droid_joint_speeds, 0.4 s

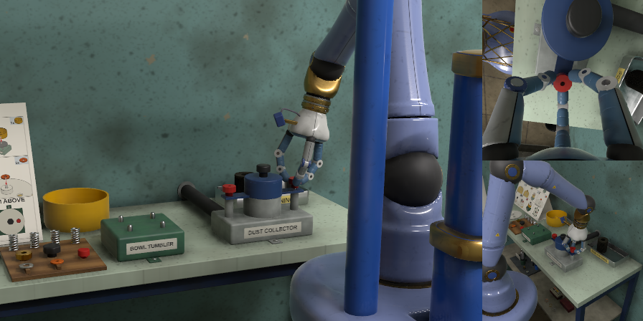R joints 11 11 6 116 17 55 -1, 439 31 114, 0 26 -96, 97 -23 -7, 22, tips 0 -19 146, 18 8 147, -16 10 144. Torso joints 441. Base. Camera -1069 747 521, 91 -36 -22, -36 -93 1

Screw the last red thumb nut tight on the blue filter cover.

[-0.23, -0.01, -0.26, 0.01, 0.06, 0.01, 2.19, 0.95, 0.000, 0.000, 0.000, 0.000, 0.000, 0.000, 0.000, 0.000, 0.000, 0.000, 0.000, 0.000, 0.000]
